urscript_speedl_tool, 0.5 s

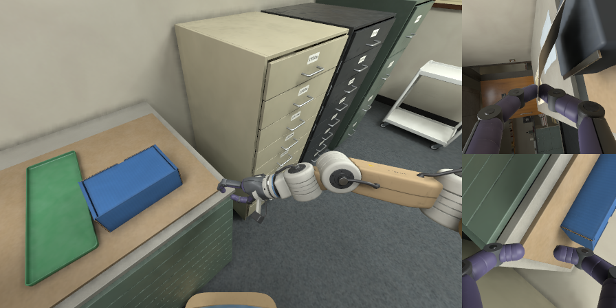R -14 483 298, -74 62 25, -64 -77 1, 29, tips 0 -23 130, 0 23 131. L -830 411 -217, -98 18 -9, 18 98 1, 0, tips 0 6 145, 0 -6 146. Base. Head 0 46. Camera 553, 0 72 70, 100 0 0

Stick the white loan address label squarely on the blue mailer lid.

speedl(in_tool([0.000, 0.000, 0.000, 0.00, 0.00, 0.00]), a=5) # right
rq_move(195) # right
set_thumb([0.000, 0.000, 0.000]) # right
set_index([0.000, 0.000, 0.000]) # right
speedl(in_tool([-0.001, -0.011, -0.005, 0.00, 0.00, 0.00]), a=5) # left
rq_move(255) # left
set_thumb([0.000, 0.000, 0.000]) # left
set_index([0.000, 0.000, 0.000]) # left
set_base([0.000, 0.000, 0.000])
set_head([0.00, 0.00])
